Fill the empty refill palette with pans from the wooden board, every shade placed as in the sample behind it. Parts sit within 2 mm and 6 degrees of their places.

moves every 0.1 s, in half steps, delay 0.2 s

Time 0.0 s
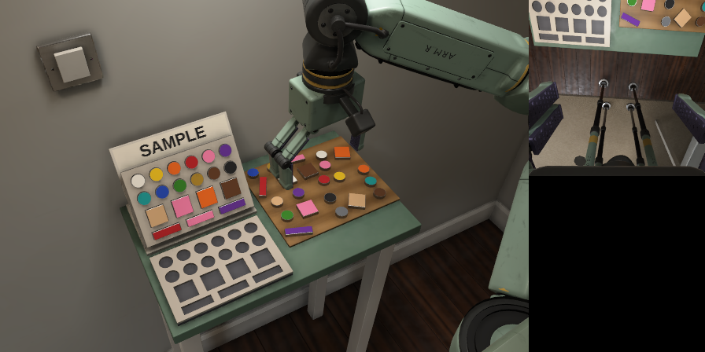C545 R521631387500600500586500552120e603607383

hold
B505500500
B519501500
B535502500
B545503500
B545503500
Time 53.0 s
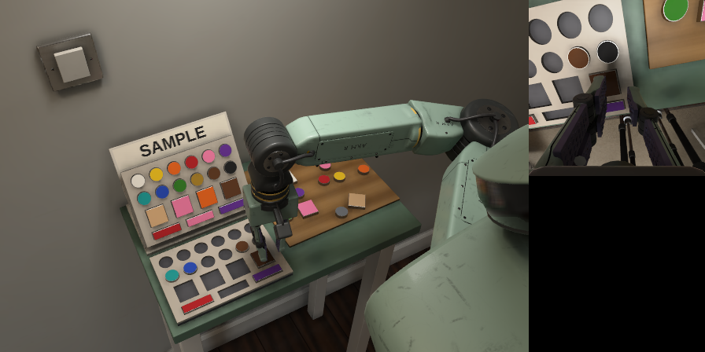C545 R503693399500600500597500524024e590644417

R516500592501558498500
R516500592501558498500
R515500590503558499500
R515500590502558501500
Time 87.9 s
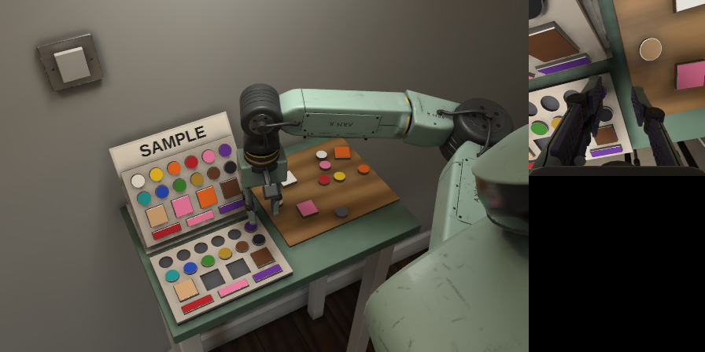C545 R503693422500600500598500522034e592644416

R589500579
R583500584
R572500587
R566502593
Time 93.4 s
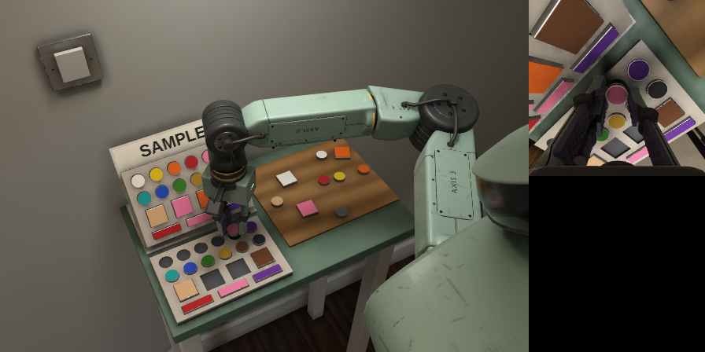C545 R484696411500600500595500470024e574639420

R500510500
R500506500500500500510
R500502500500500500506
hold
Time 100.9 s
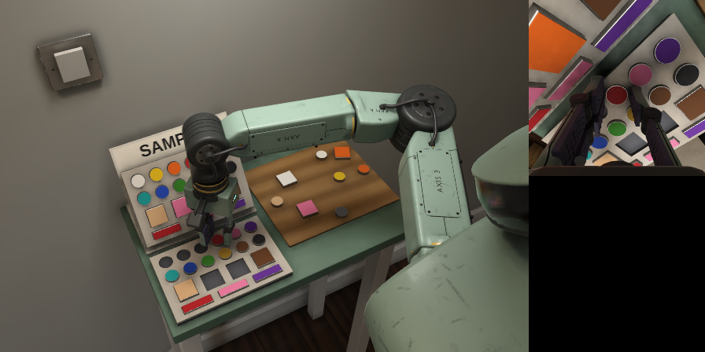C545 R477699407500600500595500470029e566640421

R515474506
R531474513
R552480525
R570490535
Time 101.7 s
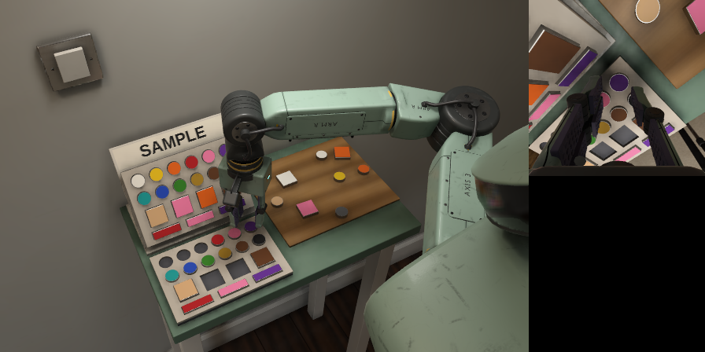C545 R496693417499600500595501470033e587639417

R594500556
R595500559
R590500561
R590500563
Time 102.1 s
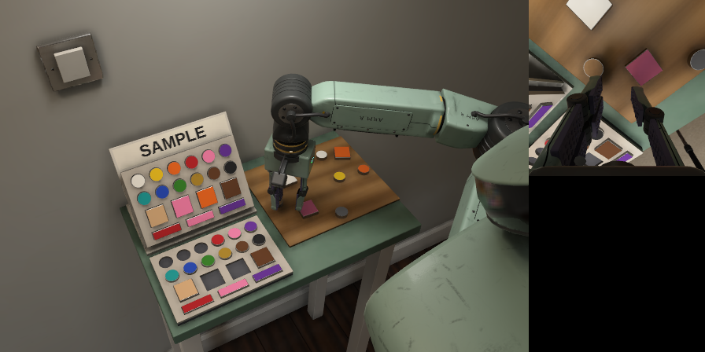C545 R514693427499600500595501470033e601641412

R589500565
R587500566
R587500569
R585502569
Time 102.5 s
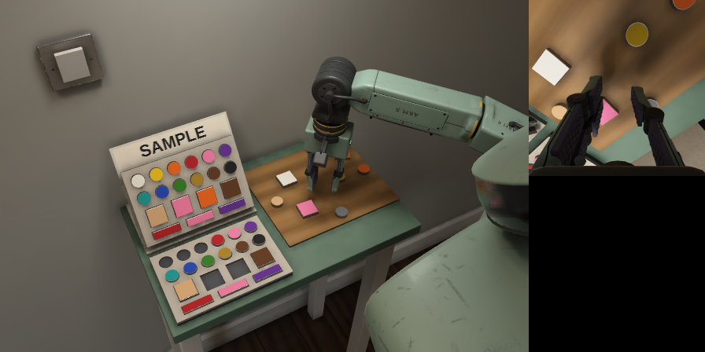C545 R532693440499600500596501470033e613644404

R575508562
R562512552
R543516538
R527514525
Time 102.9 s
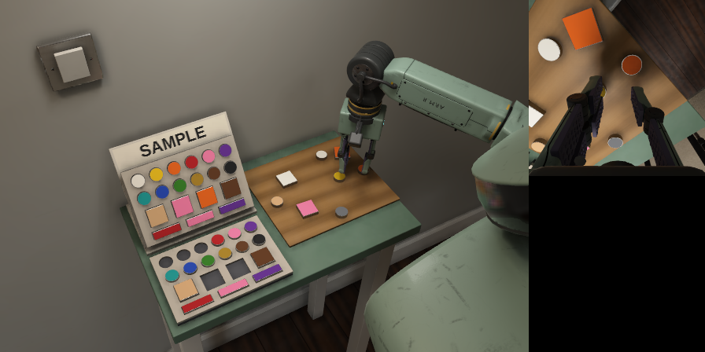C545 R549694453499600500595500470033e620646399

R512510511
R502504504
hold
hold
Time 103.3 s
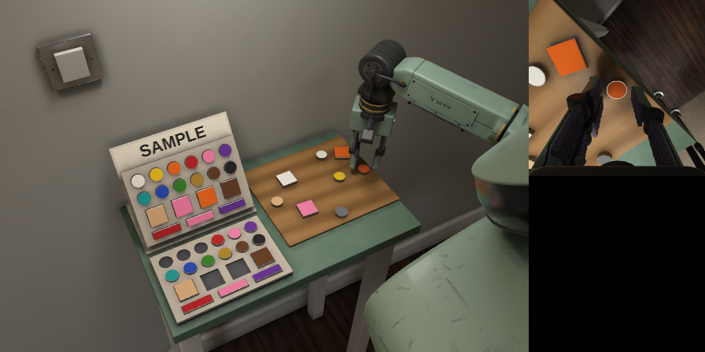C545 R554696457500600500595500470033e621648398

R498508499
R498516499
R498520499
R500516500
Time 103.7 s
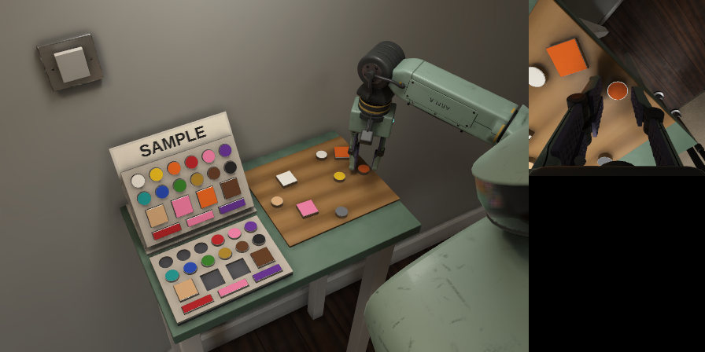C545 R554698457500600500595500470033e621648398

hold
hold
R500500500500500500487
hold
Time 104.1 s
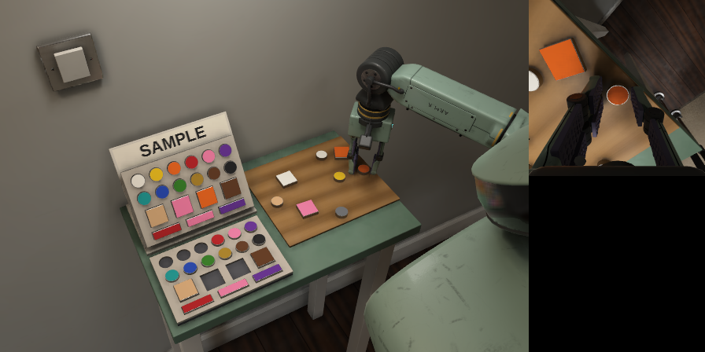C545 R554700457500600500595500470033e621649398

hold
hold
R500500500500500500492
hold
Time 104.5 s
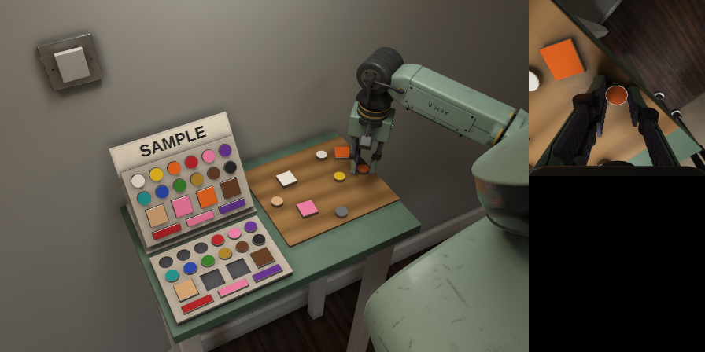C545 R554700457500600500595500470025e621649398

R500498500
R500488500500500500504
R498476499
R488470489e496492502
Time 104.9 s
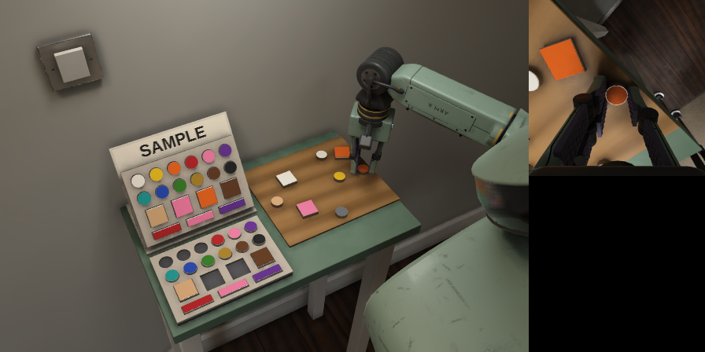C545 R554700457500600500595500470024e621649398

R477470475
R462478458
R448484445
R434492434
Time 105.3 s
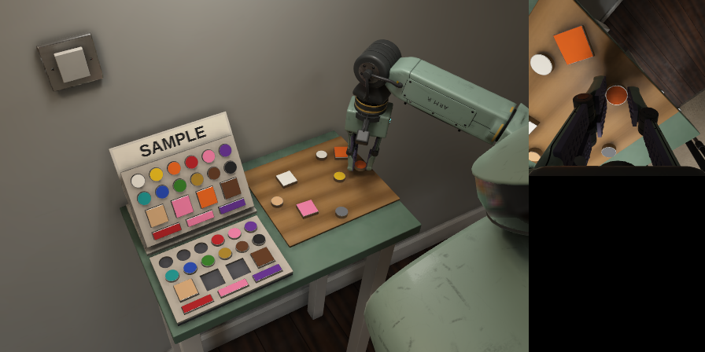C545 R549693453500600500595500470024e620647398

R423496428
R418500425
R419500428
R415500431
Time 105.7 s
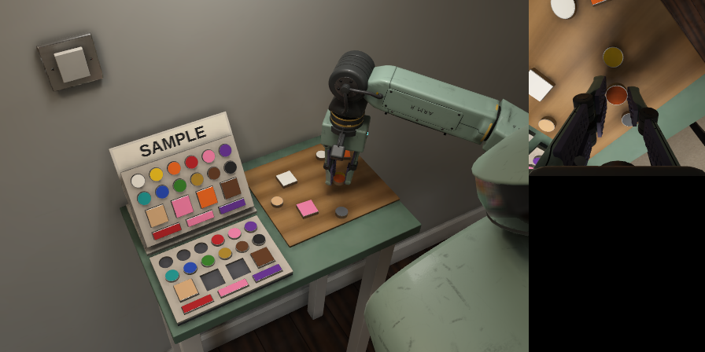C545 R534692438500600501595500470024e616644402

R413500434
R411500438
R411500442
R407500445
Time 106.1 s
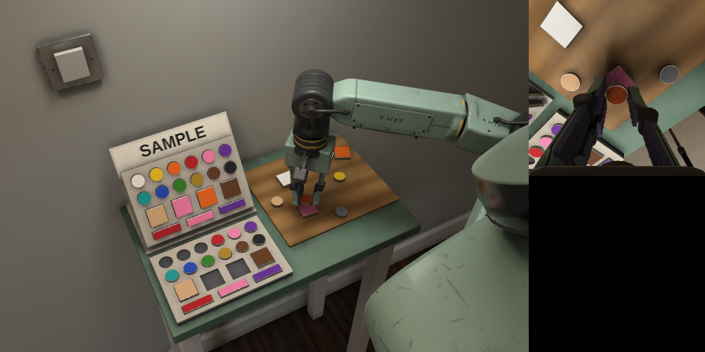C545 R519692426500600500595500470024e608642407

R406500446
R406500451
R404500454
R400500457
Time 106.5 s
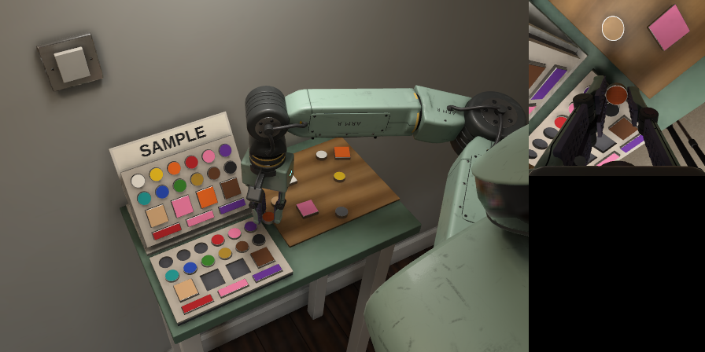C545 R497692414500600500595500470024e586638417

R403500460
R410506467
R425512473
R447514484
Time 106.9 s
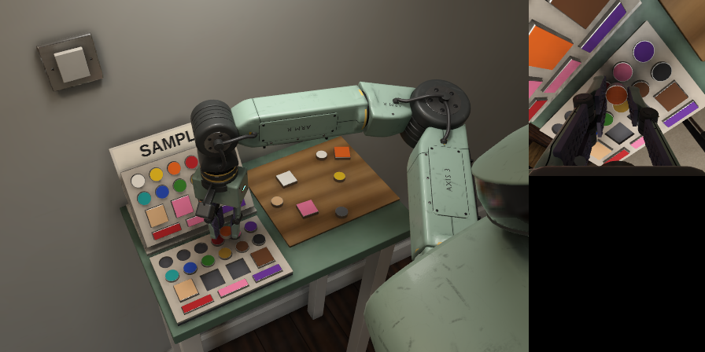C545 R477693405501600500595499470024e565636421

R467514490
R484510496
hold
hold
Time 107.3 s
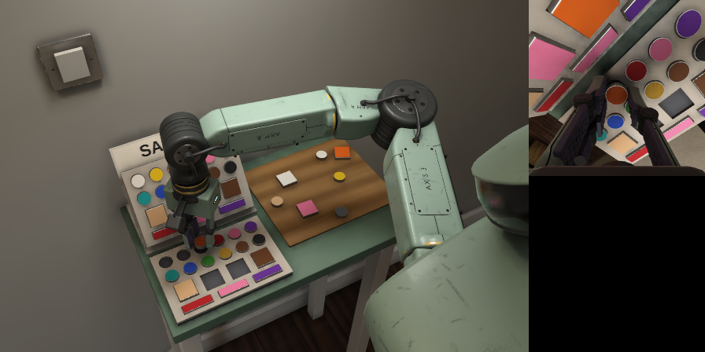C545 R469695403500600500595500470024e557637421

hold
R502506501
R501512498
R501514498
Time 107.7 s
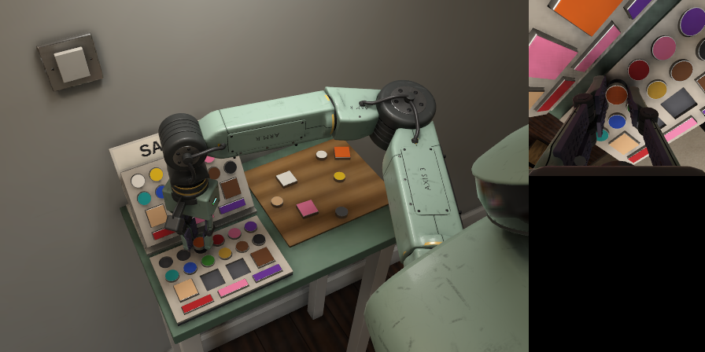C545 R468696403500600500595500470024e557637421

R500514500
R502510501
R500506500500500500510
R500502500500500500506
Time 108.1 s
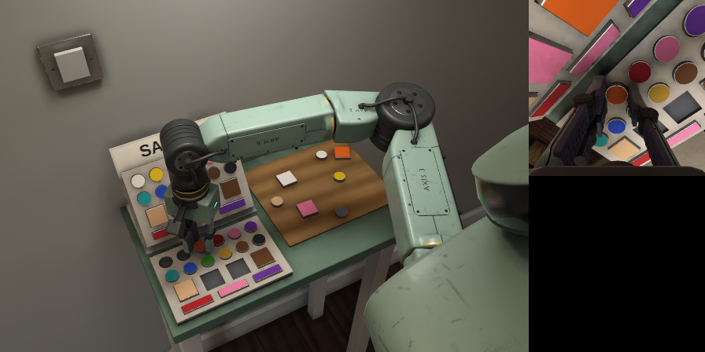C545 R469699403500600500595500470024e557638421

hold
hold
R500500500
R500492500
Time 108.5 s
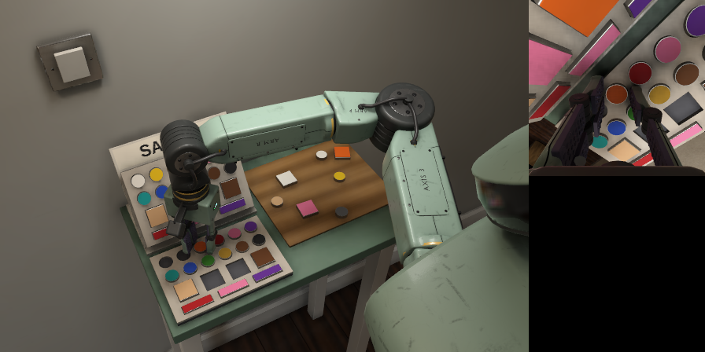C545 R469699403500600500595500470030e557639421

R502482501500500500504
R516474504
R535476511
R560482520
R581490528
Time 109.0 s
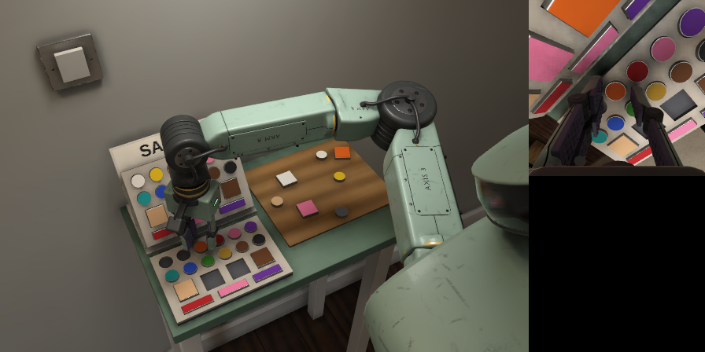C545 R470696403500600500595500470034e558637421

R596496537
R605498546
R607500555
R602500559
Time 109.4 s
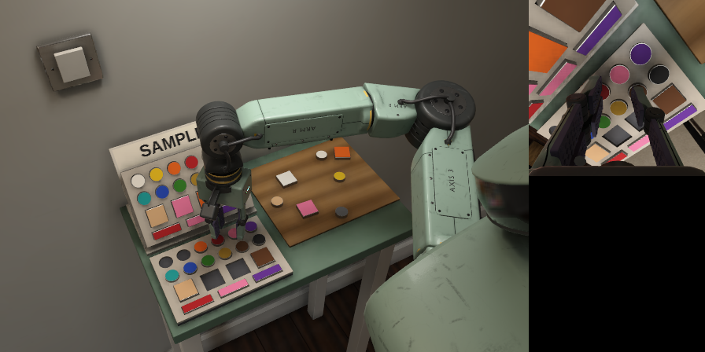C545 R488693410499600500595501470034e581638418

R599500564
R599500568
R593500572
R590500580
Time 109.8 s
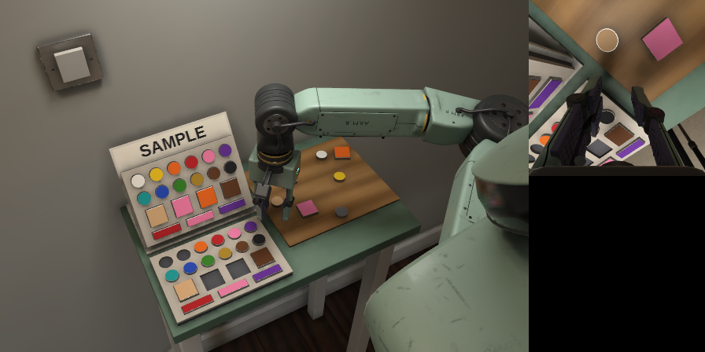C545 R510693422499600500595501470034e601641411

R585502581
R581502583
R569506577
R558512568
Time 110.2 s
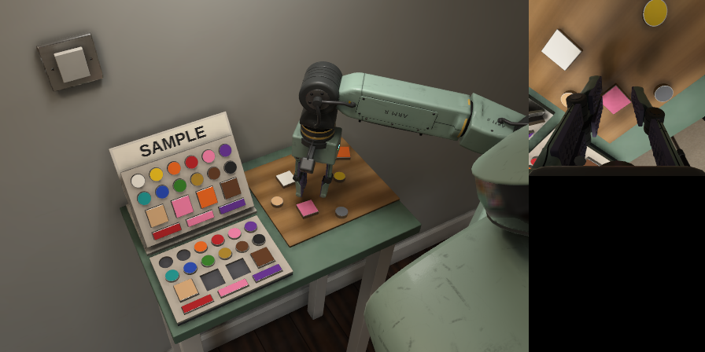C545 R526693436499600500595500470034e611643406

R538516550
R523514532
R510510515
hold
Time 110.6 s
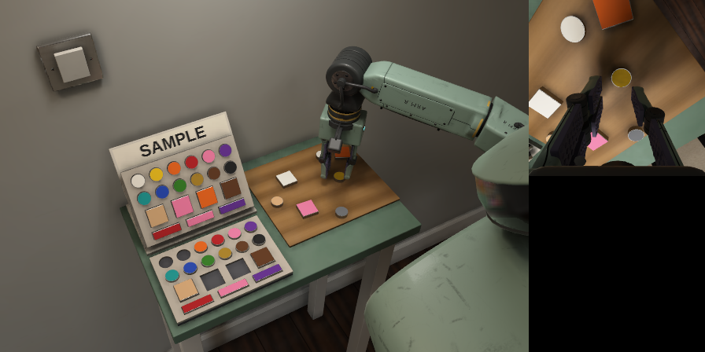C545 R539695450500600499595500470034e615646403

hold
hold
R500508500
R502516501
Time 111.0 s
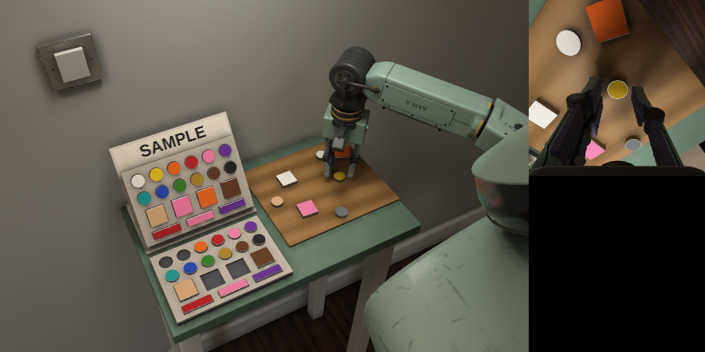C545 R540696452500600500595500470034e615646403

R502520501
R499514502
R500508500
hold
